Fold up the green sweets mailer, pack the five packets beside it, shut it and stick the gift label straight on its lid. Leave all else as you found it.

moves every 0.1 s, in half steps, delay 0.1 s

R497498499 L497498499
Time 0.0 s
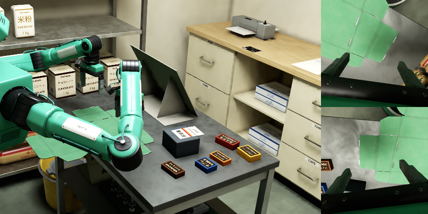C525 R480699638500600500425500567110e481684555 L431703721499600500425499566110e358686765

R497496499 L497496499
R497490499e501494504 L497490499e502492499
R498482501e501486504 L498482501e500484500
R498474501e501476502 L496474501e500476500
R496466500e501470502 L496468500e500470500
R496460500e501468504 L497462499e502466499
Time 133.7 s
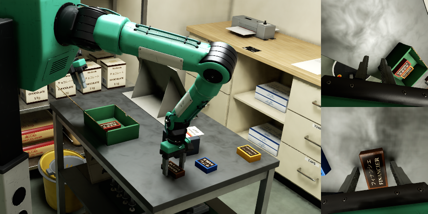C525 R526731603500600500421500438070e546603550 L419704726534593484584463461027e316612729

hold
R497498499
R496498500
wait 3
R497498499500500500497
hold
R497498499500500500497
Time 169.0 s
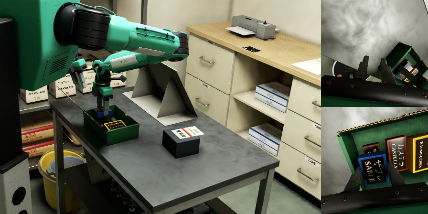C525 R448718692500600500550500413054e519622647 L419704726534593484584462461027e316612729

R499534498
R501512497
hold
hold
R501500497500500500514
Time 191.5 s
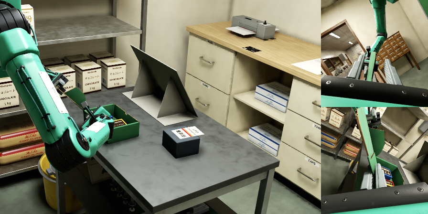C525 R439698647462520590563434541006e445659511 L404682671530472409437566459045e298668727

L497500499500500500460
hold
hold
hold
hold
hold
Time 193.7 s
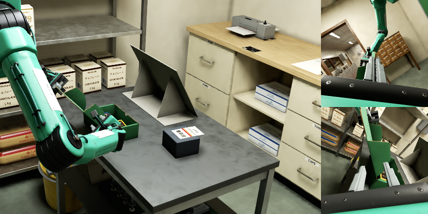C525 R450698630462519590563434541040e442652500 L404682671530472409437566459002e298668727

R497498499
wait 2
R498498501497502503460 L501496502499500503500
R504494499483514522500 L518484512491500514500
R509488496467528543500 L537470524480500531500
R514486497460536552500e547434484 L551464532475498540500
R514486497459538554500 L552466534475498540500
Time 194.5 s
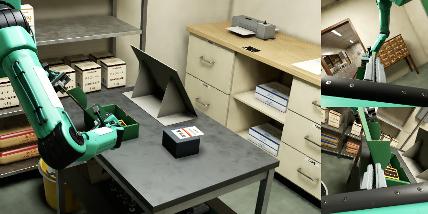C525 R451697630467525591576449541000e444647498 L407679673532469411430556455002e300668728

R514486497462534551500 L552472534476498537500
R511488496464530546500 L547478533479498534500
R509490496466528541500e555434515 L545484532480498531500
R509490496469526538500e548442518 L539490530483498528500
R507490497473522536500e542448520 L536494527484498525500
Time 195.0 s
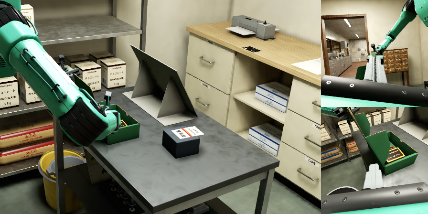C525 R455694629480544588597499523000e459629499 L420672681543463418418521447002e306668731

R508490499472522534500e546444525 L534498526484498525500
R506492500471524537500e546444530 L536500527484498525500
R508492499471524537500e536454527 L539504528485498527500
R510490498470526539500e525466520 L539506530483498528500
R508492499464530546500 L543512533481498533500
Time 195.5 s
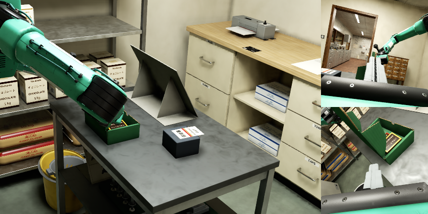C525 R457692629482558579594533498000e470615505 L431670688552462423416494446002e312667733

R509492501458536553500 L545516534478498537500
R508492503456538553500 L548522535477498539500e528492513
R508492505456536553500 L545526534478498537500e529490514
R507492508457536555500 L540530532478500537500
R503496518458534546500 L536532527480500536500
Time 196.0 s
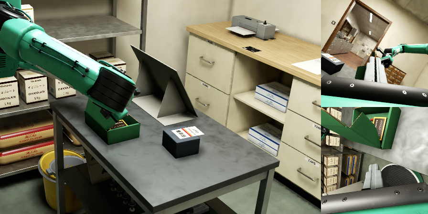C525 R460691629473573563565562455000e475612511 L444673696563465431423459451002e319665736

R494508552459520516500 L531532525483500532500
R490518585458508486500 L526534522482500531500
R483528612458502474500e562496688 L524532523484500530500
R477528607464500473500 L520528518485500527500
R483516567478500483500 L510516509491500516500
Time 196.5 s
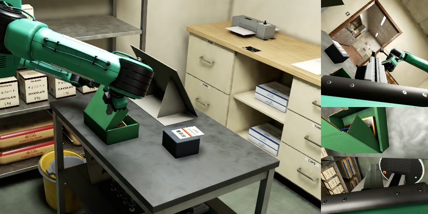C525 R459694645475589538548545425000e487612539 L453680703572472437439431461002e325664737

R492504518
hold
hold
hold
hold
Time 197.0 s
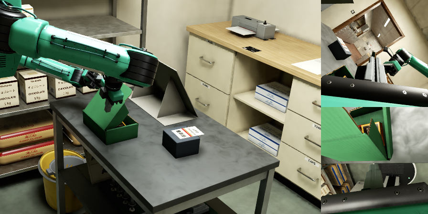C525 R457696653482594529551534421000e489612554 L454682704574474438444426463002e325664738

R501500502 L500502500
R500500500
L499500498
hold
hold
R475506531
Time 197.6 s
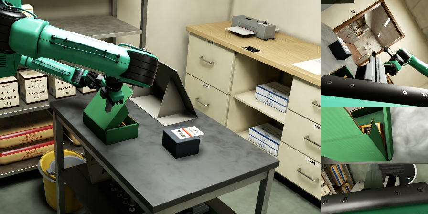C525 R458696654482594529551534421000e489612554 L455683704574474438444426464002e326664738

R452514564
R436518585
R438516584e489526599
R439514581e484522598
R442516578e478524594
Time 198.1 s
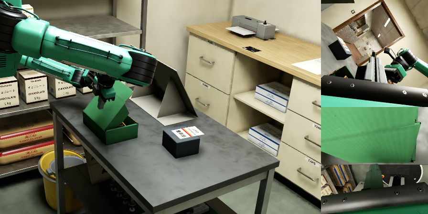C525 R447700669482594528551534421000e488618571 L455683704574474438444426464002e326664738

R451520566501502502500e476526578
R463526549
R480532525
R492534507
R499522498
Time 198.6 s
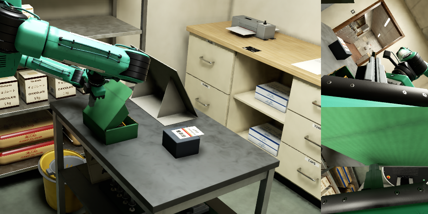C525 R436707684481594529550534421000e483624589 L455683704574474438444426464002e326664738

hold
hold
hold
R501510497 L503506501488502520500
R501512497 L508512503476502537500
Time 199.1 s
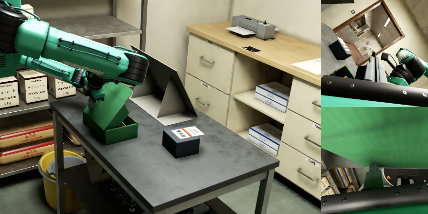C525 R436708685481594529550535421000e482625589 L455683704574474438444426463002e326664738

L508516505468502551500
R501510497499500498500 L508520503464502557500
L505522502461502560500
L504524500461502560500
R502510499 L502526499461504560500e524444544
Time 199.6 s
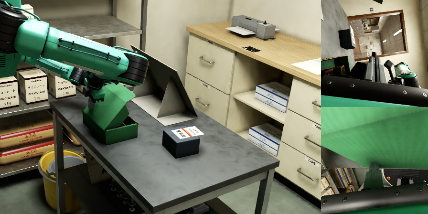C525 R436709685482594529551534421000e482626589 L457688706581490443479403487002e326658743

L501526497461504560500
R504510499 L499528496461504560500
L498528494461504560500
R504510499 L495528493461504560500
R504510499 L495526491461504560500
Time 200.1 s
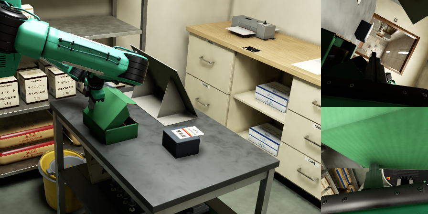C525 R436709685482594529551534421000e482626590 L458695706581513442529407520002e332645753

R504510499 L492526490460504558500
R504510499 L492522490461504556500
L491518488466504552500
R504508499 L489512489470504544500
R502508499 L491510488474502538500e548462503
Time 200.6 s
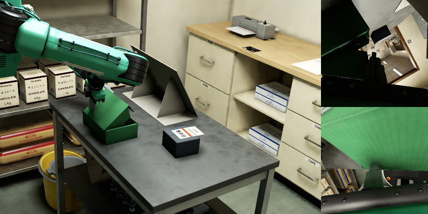C525 R437710685482594529551534421000e482626590 L457702706569531435568442545002e344631758

R502508499 L492506490477502530500
L495502491486502518500
hold
hold
L496494491498502501500
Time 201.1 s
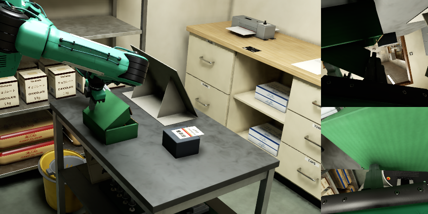C525 R437710685482594529551534421000e482626590 L456704705562535430578464551002e350625759

L502492493508502486500
L506490498516502470500
L509486501526502456500
R501506497 L511480502533502447500
R501504497 L511476502535502441500
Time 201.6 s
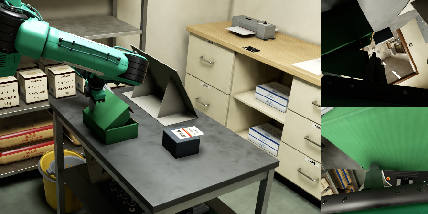C525 R437710685482594529551534421000e482626590 L457702706569531435567440543002e345630758

R501502497 L509476501537502441500
R501502497 L506476500535502446500
R501502497 L504480500529502452500
L504488499518502469500
hold
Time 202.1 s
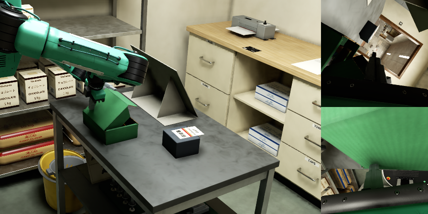C525 R436710685482594529551534421000e482626590 L459697707579514441532408521002e334643753

L499498496
hold
L499500496500500500520
hold
R501502497
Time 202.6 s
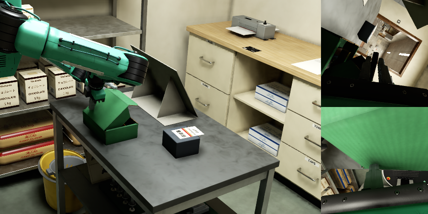C525 R437710685482594529551534421000e482626590 L460697707580513441530407520022e334645752

L499496498
hold
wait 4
L499496496
hold
hold
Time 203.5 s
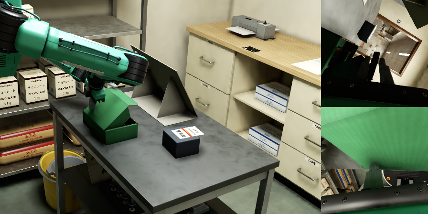C525 R437710685482594529551534421000e482626590 L459697707580513441530407519022e333645752

hold
L481496512
L462492523
L450492532496500506500
L450490532492502512500
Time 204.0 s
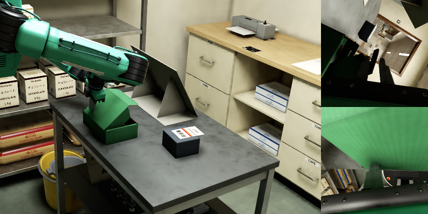C525 R437710685482594529551534421000e482626590 L455696710580514441530407520022e330644753

L453490533488502518500e479452528
L455494528486500520500
L470496518491500514500
L487498505
hold
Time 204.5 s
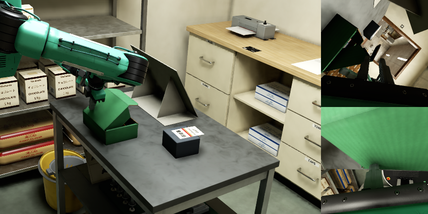C525 R437710685482594529551534421000e482626590 L444695718577519439543414528022e323634759

hold
L528486489500526517478e566470511
L553476482500550534500e637440516
L570470482502562544500
L564478477503562546500
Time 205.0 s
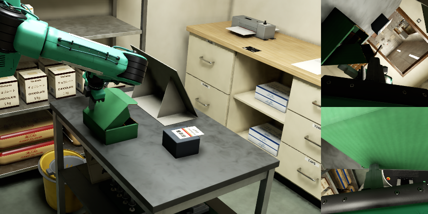C525 R437710685482594529551534421000e482626590 L451692716558528424560422517000e335628761

L563478458503548535500
L560486438502532523500
L537508441502516512500
L516528459500506506500
L500540478498496511500
